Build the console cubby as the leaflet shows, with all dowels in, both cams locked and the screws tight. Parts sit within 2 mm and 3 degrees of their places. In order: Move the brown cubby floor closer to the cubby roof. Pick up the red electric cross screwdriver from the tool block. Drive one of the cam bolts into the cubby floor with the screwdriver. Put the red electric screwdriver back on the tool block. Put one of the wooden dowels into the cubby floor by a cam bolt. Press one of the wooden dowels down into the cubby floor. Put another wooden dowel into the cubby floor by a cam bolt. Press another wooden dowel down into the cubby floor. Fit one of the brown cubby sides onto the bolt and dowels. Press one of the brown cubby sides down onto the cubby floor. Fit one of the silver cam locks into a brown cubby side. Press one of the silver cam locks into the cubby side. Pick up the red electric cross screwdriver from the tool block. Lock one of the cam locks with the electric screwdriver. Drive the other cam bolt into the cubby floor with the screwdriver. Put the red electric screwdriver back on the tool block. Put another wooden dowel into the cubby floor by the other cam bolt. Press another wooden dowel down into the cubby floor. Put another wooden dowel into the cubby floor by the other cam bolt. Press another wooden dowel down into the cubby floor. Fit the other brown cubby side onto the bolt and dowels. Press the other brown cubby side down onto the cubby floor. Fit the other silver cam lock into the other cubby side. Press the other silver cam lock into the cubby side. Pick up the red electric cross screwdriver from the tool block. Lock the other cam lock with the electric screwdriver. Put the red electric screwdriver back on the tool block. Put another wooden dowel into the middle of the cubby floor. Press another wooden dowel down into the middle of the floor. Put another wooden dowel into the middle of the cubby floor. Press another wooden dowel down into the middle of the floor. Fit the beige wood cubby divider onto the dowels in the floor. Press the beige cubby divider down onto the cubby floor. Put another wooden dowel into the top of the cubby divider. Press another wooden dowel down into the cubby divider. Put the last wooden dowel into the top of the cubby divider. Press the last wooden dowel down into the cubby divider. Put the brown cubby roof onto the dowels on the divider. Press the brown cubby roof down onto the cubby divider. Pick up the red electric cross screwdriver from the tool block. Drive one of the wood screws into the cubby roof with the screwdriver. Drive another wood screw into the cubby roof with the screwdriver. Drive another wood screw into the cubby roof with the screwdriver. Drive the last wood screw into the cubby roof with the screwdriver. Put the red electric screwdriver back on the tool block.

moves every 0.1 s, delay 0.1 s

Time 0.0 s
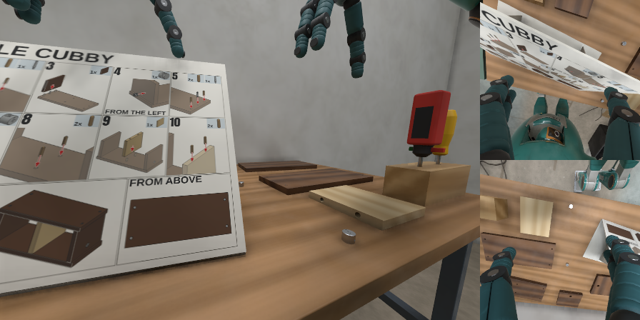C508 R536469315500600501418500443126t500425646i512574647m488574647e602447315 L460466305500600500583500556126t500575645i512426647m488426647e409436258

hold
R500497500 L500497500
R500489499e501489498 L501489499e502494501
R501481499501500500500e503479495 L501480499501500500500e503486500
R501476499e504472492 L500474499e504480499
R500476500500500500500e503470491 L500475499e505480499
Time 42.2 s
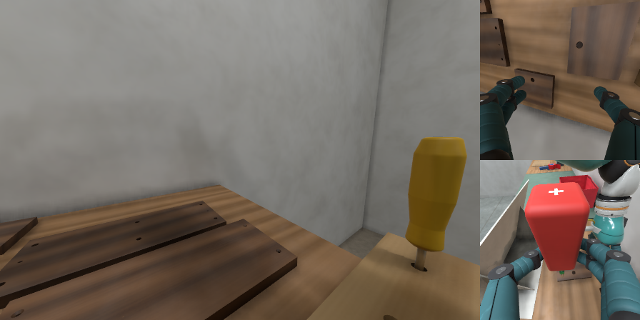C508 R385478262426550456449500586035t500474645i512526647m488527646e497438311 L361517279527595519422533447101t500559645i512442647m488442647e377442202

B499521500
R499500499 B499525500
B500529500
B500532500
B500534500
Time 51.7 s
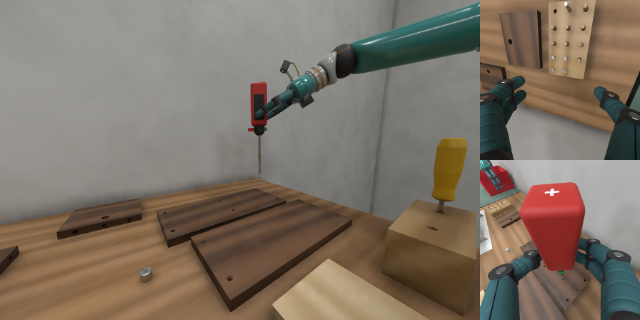C508 R516484364415552511513501599035t500473645i512525646m488525646e614455302 L361517279527594519422533447101t500559645i512442647m488442647e377442203

R520514522501508501500
R502517508501506501500
R489517494
R489516492500502500500e500504501
R496514497
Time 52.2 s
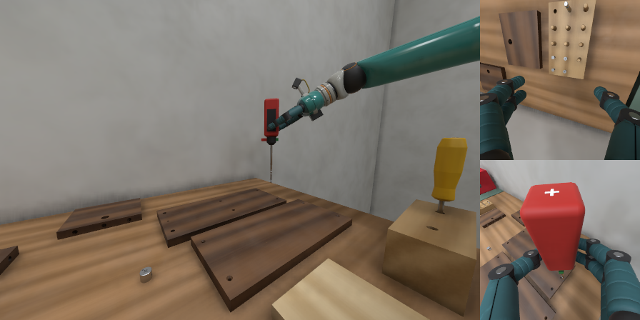C508 R524491373416551520524500597035t500473645i512525646m488525646e615456300 L361518279527595519422533447101t500559645i512442647m488442647e377442203

R500508499500500500500
hold
hold
hold
hold
R497500501
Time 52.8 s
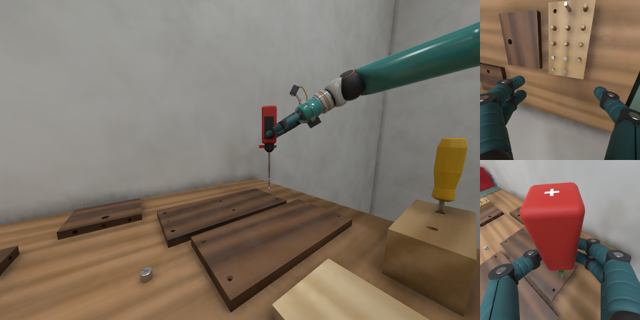C508 R523496372417551521525501597035t500473645i512525646m488525646e615457301 L361518279527594519422533447101t500559645i512442647m488442647e377442203

R494502502
R495505502t500537483m500471488
R498507501
R500504500
hold
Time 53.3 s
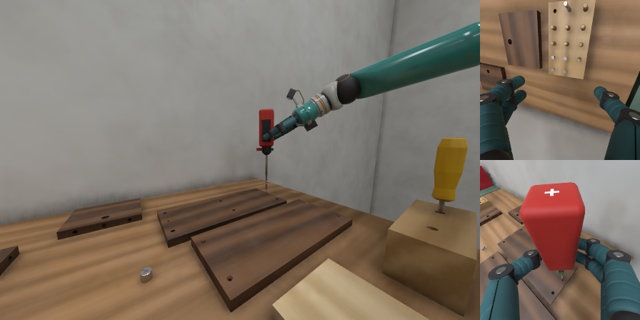C508 R521498373417551521525501597035t500473645i512525646m488525646e614456302 L361518279527595519422533447101t500559645i512442647m488442647e377442203

hold
R500499498
hold
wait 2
R500501499
R500503499
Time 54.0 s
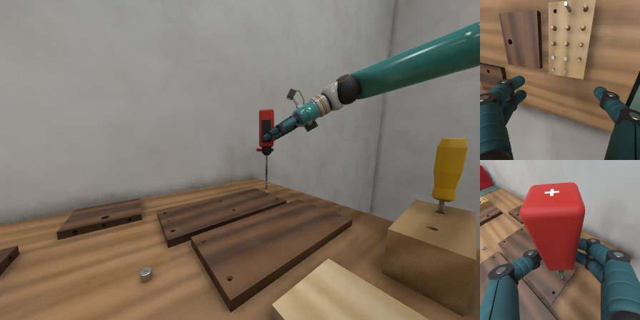C508 R521498372417551521525501597035t500473645i512525646m488525646e614456302 L361518279527594519422533447101t500559645i512442647m488442647e377442203

R500503500
R500502500
R500501500
hold
hold
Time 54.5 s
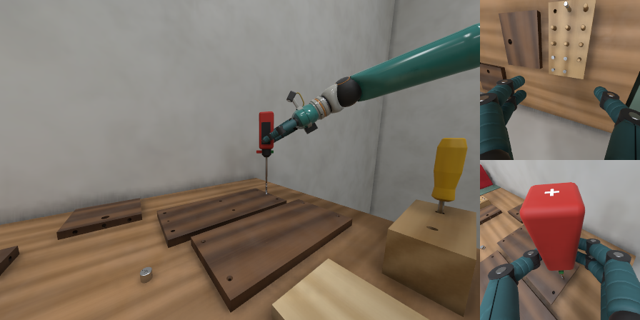C508 R521500372416551521525501597035t500473645i512525646m488525646e614456302 L361518279527594519422533447101t500559645i512442647m488442647e377442203

hold
R500500500
R500501500
hold
R501501500
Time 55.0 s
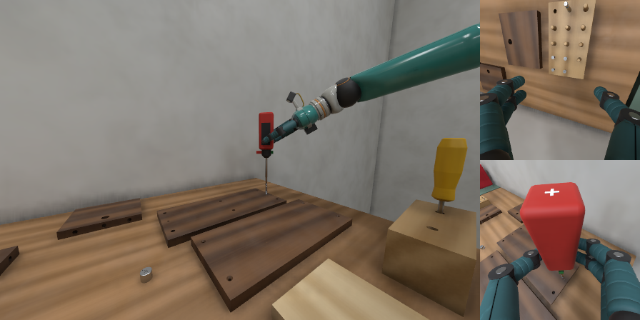C508 R521500372416551521525501597035t500473645i512525646m488525646e614456302 L361518279527594519422533447101t500559645i512442647m488442647e377442203

hold
R500501499499500500500
hold
R500501500
hold
R501500501
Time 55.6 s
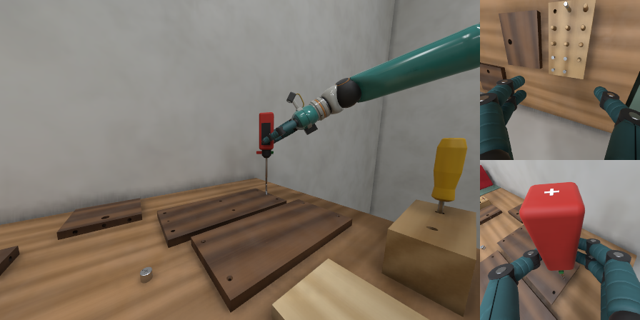C508 R521500372416551521525501597035t500473645i512525646m488525646e614456303 L361518279527594519422533447101t500559645i512442647m488442647e377442203

hold
R501501501
R501503501
R501504500
R500505500
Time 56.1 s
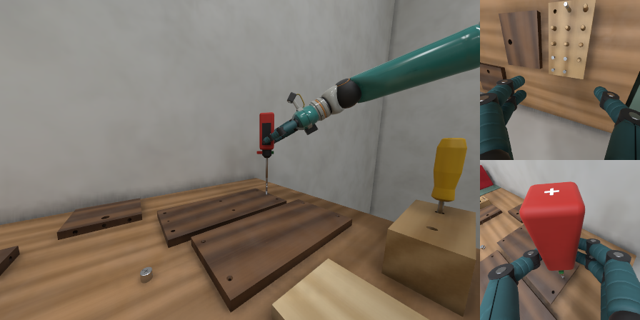C508 R521500373416551520524501597035t500473645i512525646m488525646e614456303 L361518279527594519422533447101t500559645i512442647m488442647e377442203

R500506500
R501507500
R501507500
R501508500i500471488
hold
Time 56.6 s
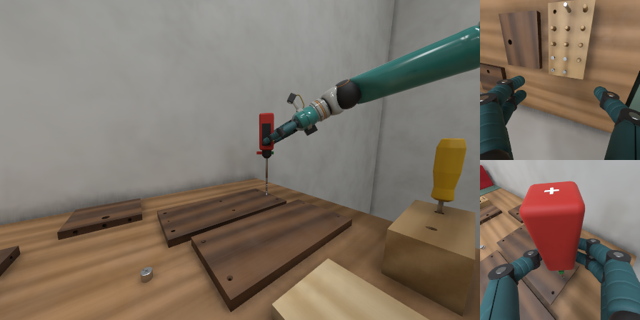C508 R521501373416550521524501597035t500473645i512525646m488525646e614456303 L361518279527594519422533447101t500559645i512442647m488442647e377442203

R501508500
R501509500
hold
R501509500
R501510500
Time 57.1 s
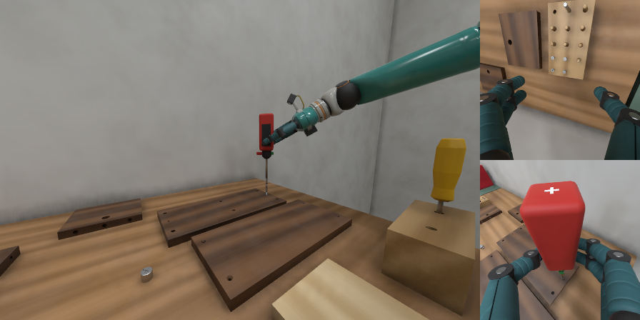C508 R521501373416550521524501597035t500473645i512525646m488526646e614456303 L361518279527594519422533447101t500559645i512442647m488442647e377442203

hold
R502510500
R502510500
R501511500
R501511500
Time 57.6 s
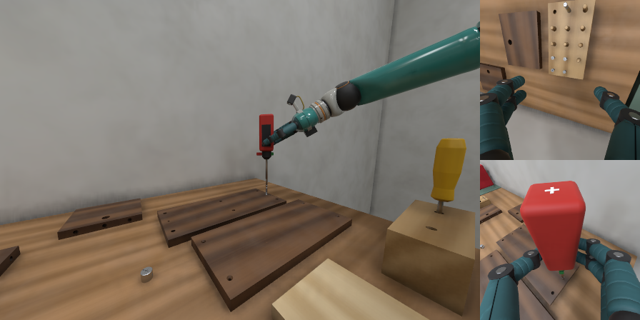C508 R521502373416550521524501597035t500473645i512525646m488526646e614456303 L361518279527594519422533447101t500559645i512442647m488442647e377442203

R502511500t500538481i500472489m500471489
R502511500
R502512500
hold
R501512500
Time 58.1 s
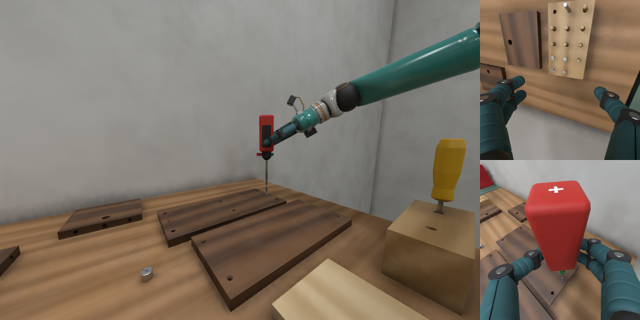C508 R521502373416550521524500597035t500475644i512527646m488527646e613456303 L361518279527594519422533447101t500559645i512442647m488442647e377442203

R501512500
R502512500
R502512500
hold
R502512499
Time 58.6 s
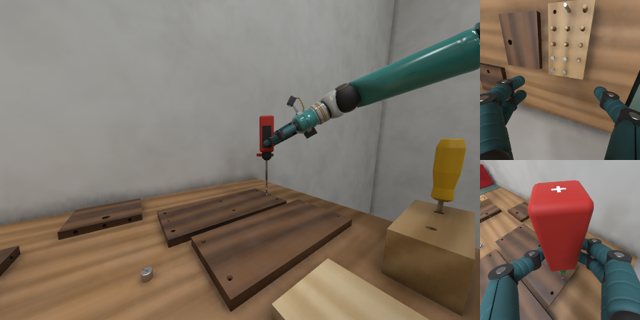C508 R521503373416550520524500597035t500476644i512527647m488528647e613456304 L361518279527594519422533447101t500559645i512442647m488442647e377442203

hold
R501512500
R501512500
Rt500534484
R502513500
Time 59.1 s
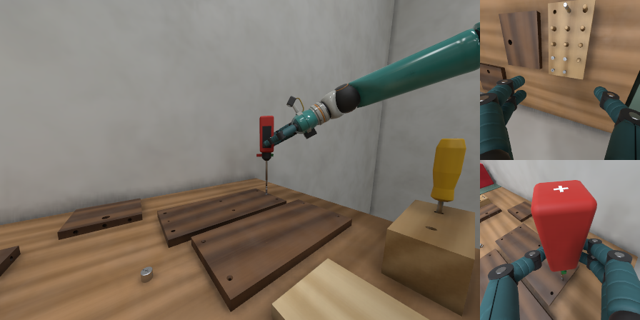C508 R521503373416550520523500597034t500477643i512528647m488529647e613456304 L361518279527594519422533447101t500559645i512442647m488442647e377442203

hold
hold
R502514499498502499500
hold
hold
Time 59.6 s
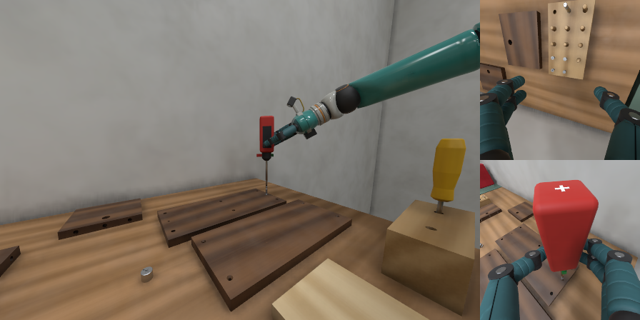C508 R521503373415549520523499597035t500477643i512528647m488529647e613456304 L361518279527594519422533447101t500559645i512442647m488442647e377442203

hold
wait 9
R502508500
R502501500
R501492500
R499485502499501499500
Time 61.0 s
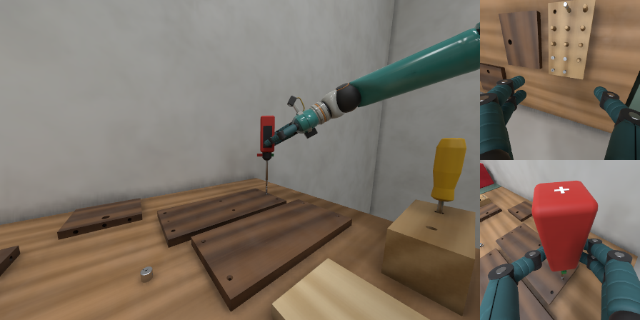C508 R521502373416550520523500597035t500477643i512528647m488529647e614456303 L361518279527594519422533447101t500559645i512442647m488442647e377442203

R494485510500498498500
R487492521502495495500
R476497530505488489500
R467500529507481484500e444478546
R459499508507476482500e448487537
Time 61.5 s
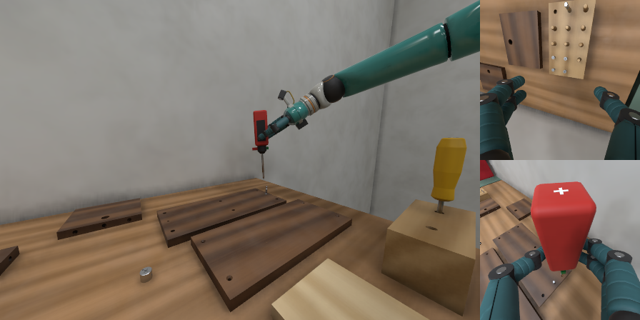C508 R516498381419558514514496599035t500476644i512528647m488529647e604449312 L361517279527595519422533447101t500559645i512442647m488442647e377442203

R459501484506475483500e459494526
R466498467506474485500e470492515
R473499458505474486500e476489509
R479499458504475488500
R483498461502477490500
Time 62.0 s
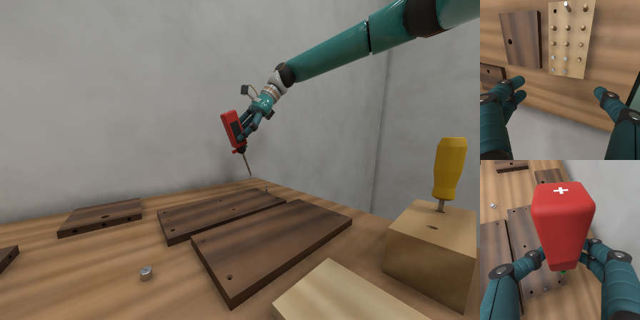C508 R497498371441580488464487592035t500476644i512528647m488529647e582443325 L361517279527595519422533447101t500559645i512442647m488442647e377442203

R489499471501483493500
R494499482500489496500
R498500492499494498500
hold
hold
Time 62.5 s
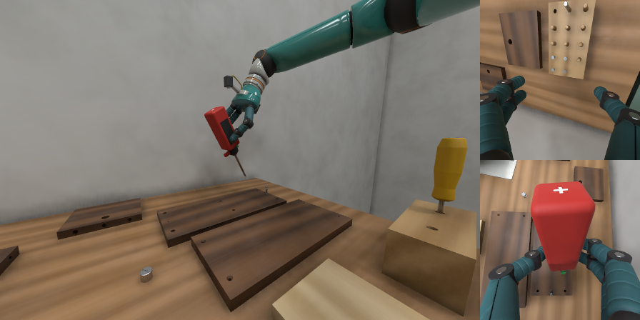C508 R491498357456586475438491578035t500476644i512528647m488529647e576441327 L361517279527594519422533447101t500559645i512442647m488442647e377442203

hold
B500498500
B500493500
B500486500
B499479500
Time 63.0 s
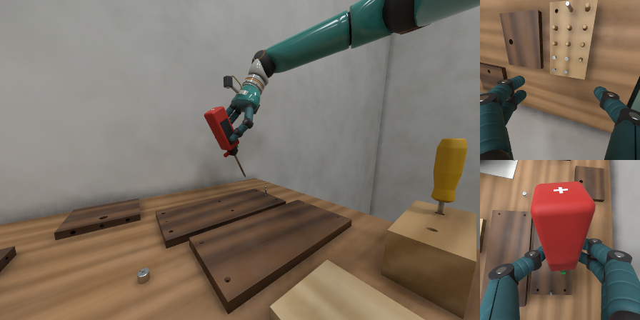C508 R491498357456586475438491578035t500476644i512528647m488529647e575441327 L361518279527594519422533447101t500559645i512442647m488442647e377442202

Rt500534482m500469488 B499473500
R502499500 B499470500
B499468500
B499467500
B499469500
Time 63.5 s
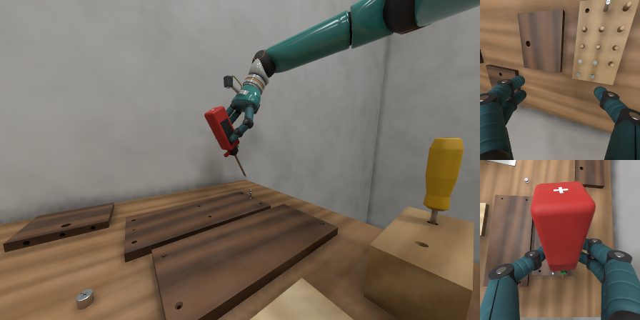C508 R491498357456586475438491578035t500476644i512528647m488529647e574441326 L361518279527594519422533447101t500559645i512442647m488442647e375442202

B499472500
B500477500
B500483501
B500490501
hold
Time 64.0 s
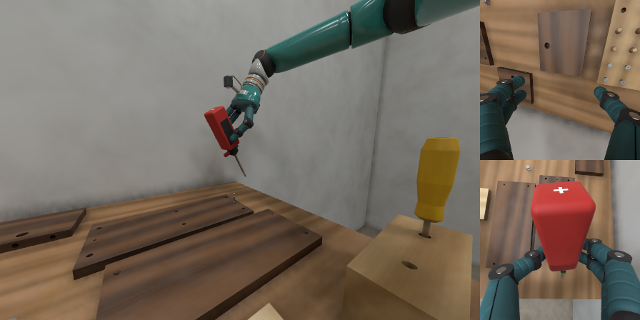C508 R491498357456586474438491578035t500476644i512528647m488529647e575441327 L361517279527595519422533447101t500559645i512442647m488442647e376442202

hold
hold
hold
hold
hold
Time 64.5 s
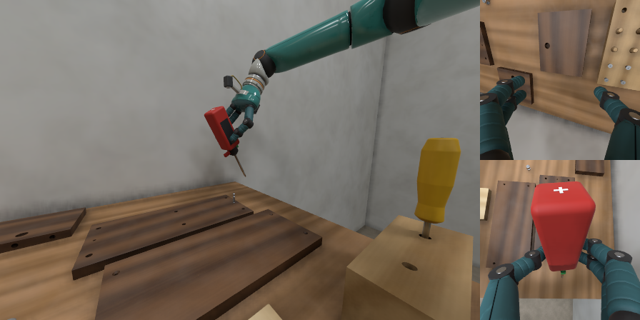C508 R491498357456586475438491578035t500476644i512528647m488529647e576441327 L361518279527594519422533447101t500559645i512442647m488442647e377442203

hold
R504497496500497499500
R510494491500492497500
R517490483499485495500
R524487476498479494500
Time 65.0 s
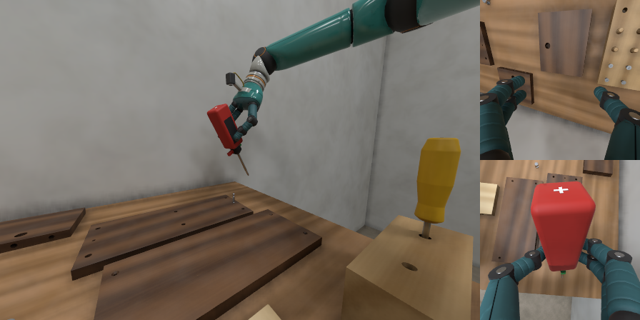C508 R494497354461587471431494572035t500476644i512528647m488529647e576440327 L361518279527594519422533447101t500559645i512442647m488442647e377442203

R529485470497474493500
R531484465495471493500e505494495
R531485462493470494500e503494496
R530486461492470494500e503496497
R529488460490471495500e503498498
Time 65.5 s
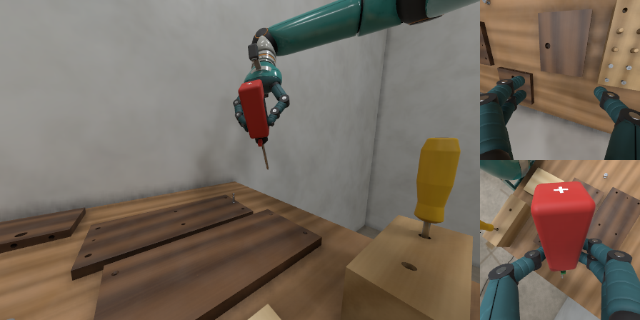C508 R511489336491587452405507529035t500476644i512528647m488529647e579438325 L361518279527594519422533447101t500559645i512442647m488442647e377442203

R528490458488471495500e503499498
R528492457487471496500e503501499
R527492456485472497500e502500499
R526493455483474497500
R524495454482474497500
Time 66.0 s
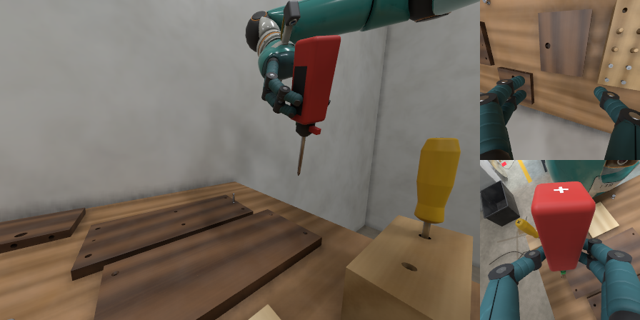C508 R527485312527574439404513474035t500476644i512528647m488529647e581438324 L361517279527594519422533447101t500559645i512442647m488442647e377442203

R523497454480475498500
R522498454479477498500
R518501461482482498500e493502504
R513505471486487499500e491501504
R507510483491493499500
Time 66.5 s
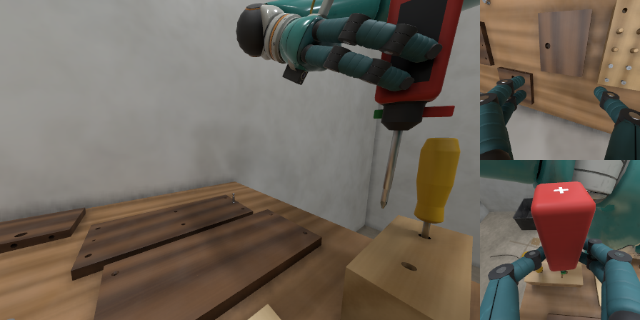C508 R539484289556552435424501435035t500476644i512528647m488529647e580439325 L361518279527594519422533447101t500559645i512442647m488442647e377442203

R502513494
R500509500
hold
hold
hold
R499504499501500501500
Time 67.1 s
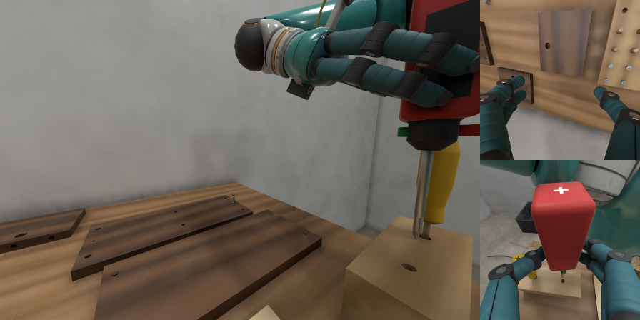C508 R540488286559548435426498432035t500476644i512528647m488529647e578441327 L361518279527594519422533447101t500559645i512442647m488442647e377442203

R498509499
R499512499
R499512500
R499512500
R500512500
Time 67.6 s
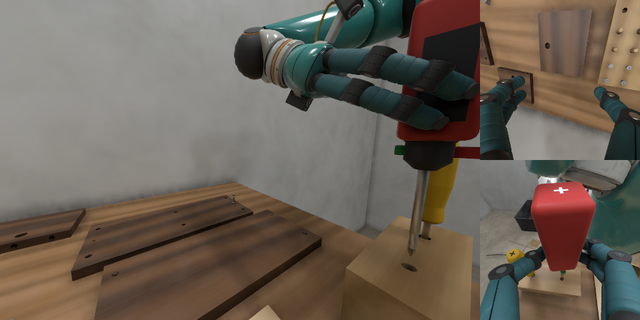C508 R540493286558549435426498432035t500476644i512528647m488529647e576443328 L361518279527594519422533447101t500559645i512442647m488442647e377442203

R500515500
R500518500t500535481m500469489
R500522500e493505504
R500530500t500533484i500468488m500468488e493508505
R502526500e494510505
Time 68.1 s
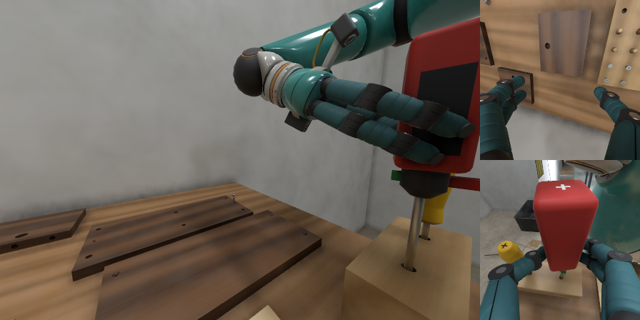C508 R539502286558549435426498433035t500477643i512529647m488529647e574445330 L361518279527594519422533447101t500559645i512442647m488442647e377442203

R500514500500500501500e496503502
R499509499e496501501
R499507499e498504502
Re498502501
R500501501
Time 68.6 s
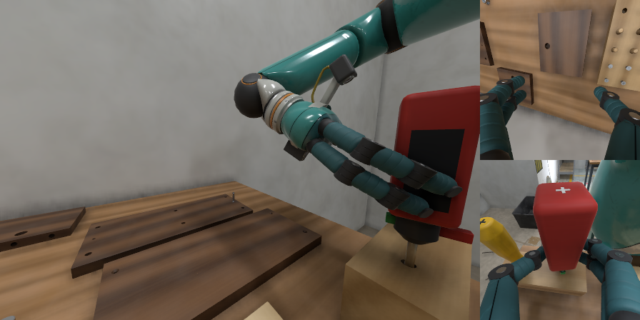C508 R540511286558549435426498432035t500476644i512528647m488529647e571448332 L361517279527595519422533447101t500559645i512442647m488442647e377442203

hold
hold
hold
hold
Rt500518494i500483496m500483496
Rt500499500i500499500m500499500
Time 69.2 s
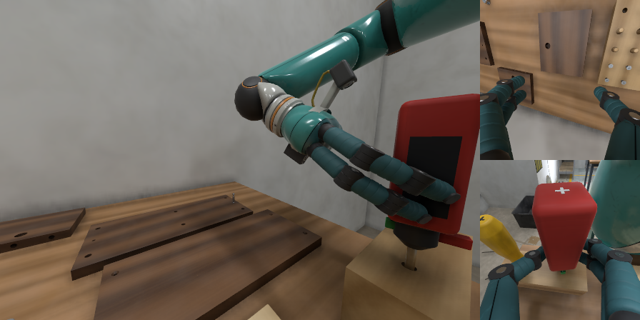C508 R540511286558549435426498432035t500476644i512528647m488529647e571448332 L361517279527594519422533447101t500559645i512442647m488442647e377442203

Rt500499500i500501500m500501500
Rt500498500i500503500m500503500
Rt500498500i500504500m500504500
R500500500t500492500i500507499m500507499
Rt500490500m500505499
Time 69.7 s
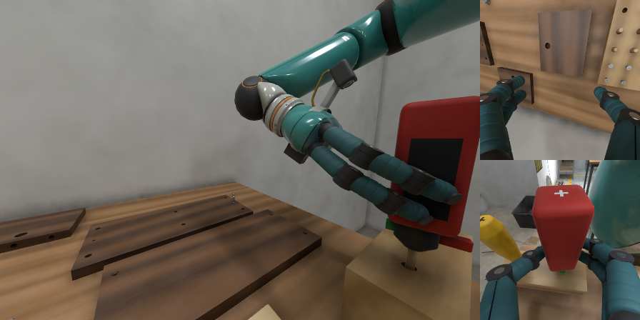C508 R540511286558549435426498432042t500472644i512532647m488532647e571448332 L361517279527594519422533447101t500559645i512442647m488442647e377442203

Rt500493501i500503500
Rt500496501i500501500
hold
hold
hold
R496497504
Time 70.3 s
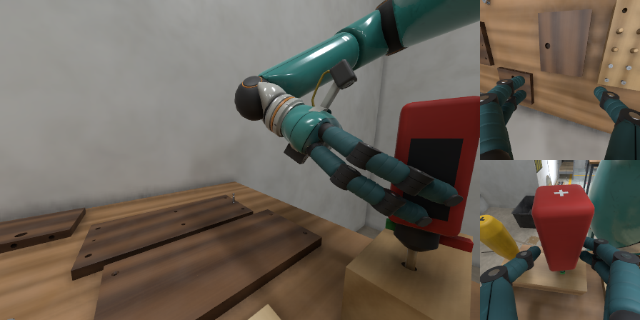C508 R540511286558549435426498433056t500463645i512537647m488537647e571448332 L361518279527594519422533447101t500559645i512442647m488442647e377442203

R491493510
R486488515
R483486519
R488487521501503501500
R495490522502508501500
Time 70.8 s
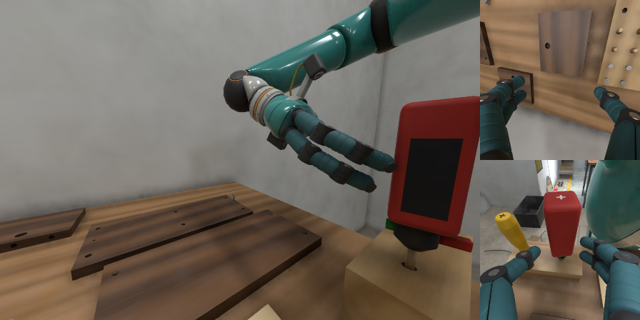C508 R533506294557550435426498433056t500463645i512537647m488537647e568447332 L361518279527594519422533447101t500559645i512442647m488442647e377442203

R498495528505516503500
R496499533508524504500
R483503528509528504500
R468506520509529504500e508497496
R460507513510529503500e503495497
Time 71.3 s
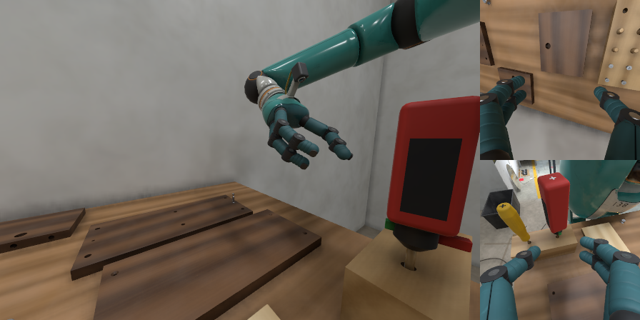C508 R527505308526561425406498467056t500463645i512537647m488537647e578447329 L361517279527594519422533447101t500559645i512442647m488442647e377442203

R457507508511529502500
R457507505511529500500
R456506504511529499500
R455506502511530499500
R455506501511530498500e494490499
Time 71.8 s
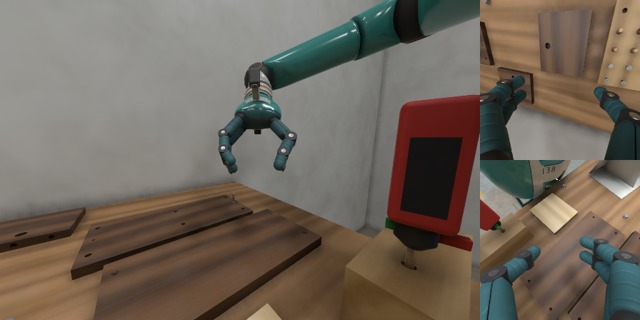C508 R502509313486575435402499521057t500463645i512537647m488537646e578445328 L361517279527595519422533447101t500559645i512442647m488442647e377442203

R455507500510530496500
R454507499510530495500
R454507498509529494500
R454506497509529494500e461476499
R453507497508530493500e450469495
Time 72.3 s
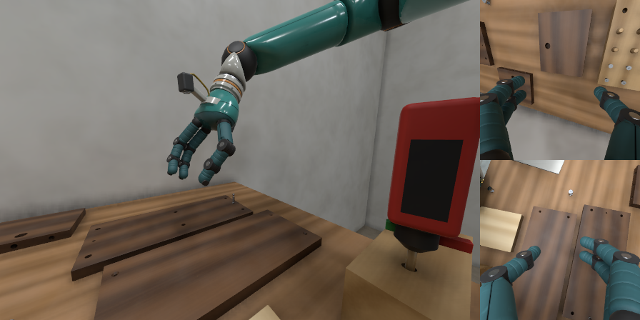C508 R476513314465587464428500570057t500463645i512537647m488537646e569439329 L361518279527595519422533447101t500559645i512442647m488442647e377442203

R453506497507530492500e443472492
R453506498506530491500e440480491
R454508498504529491500e438487488
R458506497503526492500e441488483
R465505497502522493500
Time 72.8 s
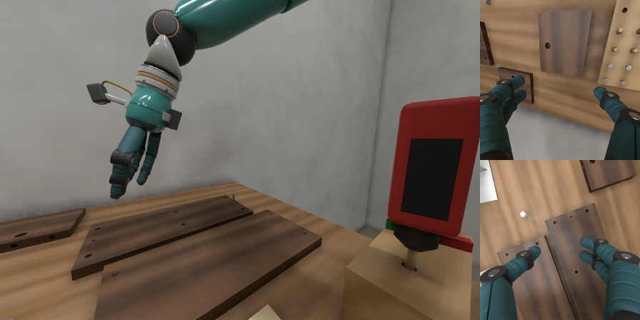C508 R451516313468595492475500597057t500463645i512537647m488537646e538427325 L361518279527595519422533447101t500559645i512442647m488442647e377442203

R473503498502517495500
R481503499501512496500
R490501500500507498500
hold
hold
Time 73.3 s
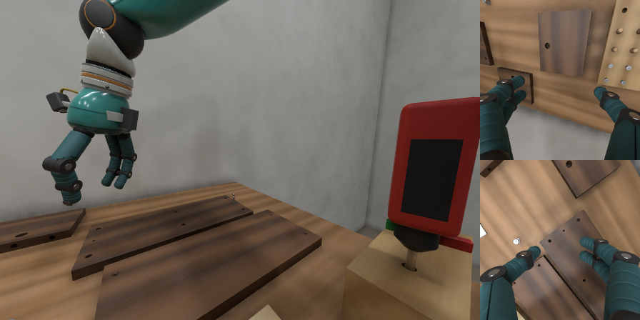C508 R440518313475597500500500600057t500463645i512537647m488537646e519425318 L361518279527594519422533447101t500559645i512442647m488442647e377442203

hold
hold
B500502500
B500506500
B500511500
B500515500
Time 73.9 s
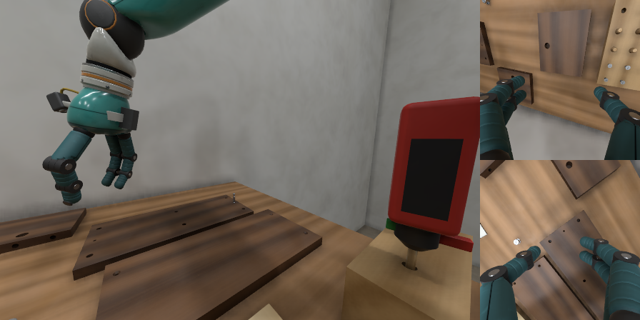C508 R440518313475597500499500600057t500463645i512537647m488537646e519425318 L361518279527595519422533447101t500559645i512442647m488442647e377442202

B500518499
B500521499
B500525500
B500528500
B501531499
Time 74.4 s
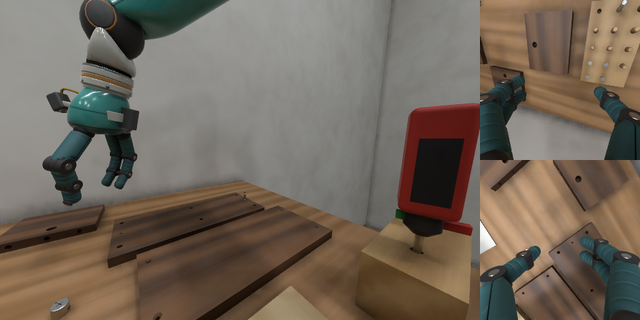C508 R440518313475597500499500600057t500463645i512537647m488537646e519425318 L361518279527595519422533447101t500559645i512442647m488442647e377442202

B501533499
B500535499
B500536499
R500500499 B500537499
B500537500
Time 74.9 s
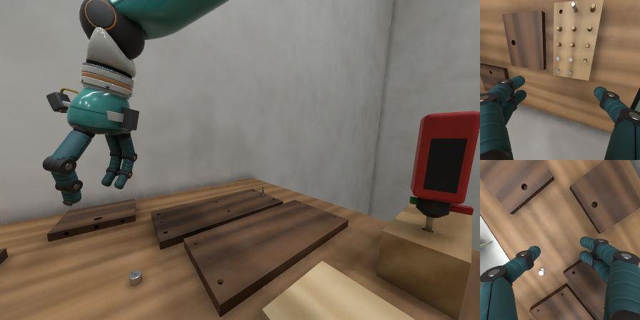C508 R440518313475597500499500600057t500463645i512537647m488537646e519425318 L361518279527594519422533447101t500559645i512442647m488442647e377442203

B500537500
B501537499
B501536499
B500535499
B500533499
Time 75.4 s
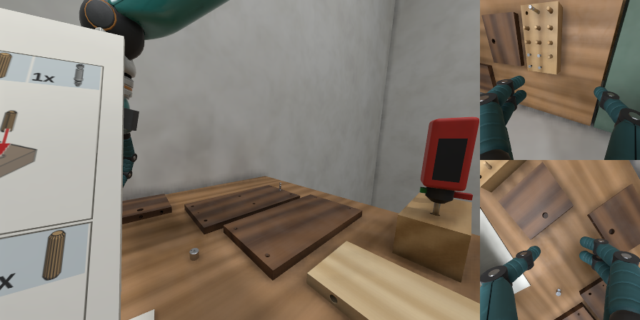C508 R440518313475597500499500600057t500463645i512537647m488537646e519425318 L361518279527594519422533447101t500559645i512442647m488442647e377442203

B500530499
B500528500
B500525500
B500521500
B500518499
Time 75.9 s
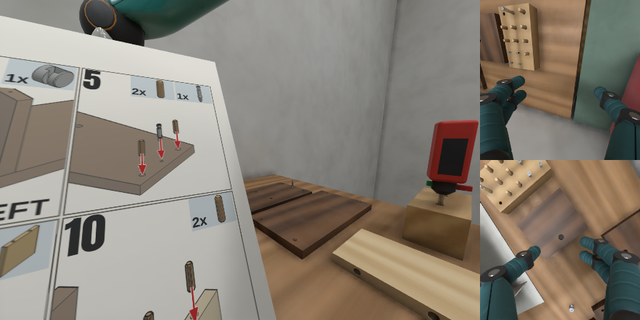C508 R440518313475597500499500600057t500463645i512537647m488537646e519425318 L361518279527594519422533447101t500559645i512442647m488442647e377442203

B500514499
B500510500
B500506500
hold
hold
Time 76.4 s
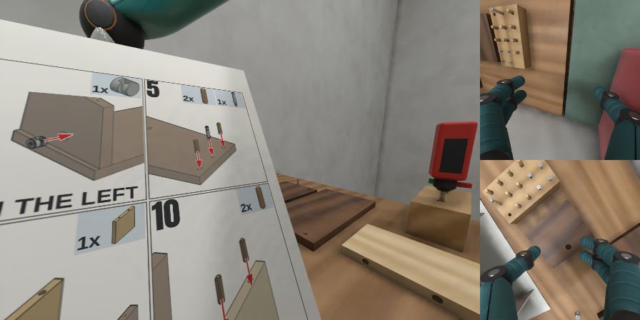C508 R440518313475597500499500600057t500463645i512537647m488537646e519425318 L361518279527594519422533447101t500559645i512442647m488442647e377442203

hold
Rt500497501i500503501m500503501
Rt500486504i500513503m500513503
Rt500474503i500526502m500522502
Rt500470499i500527499m500530499
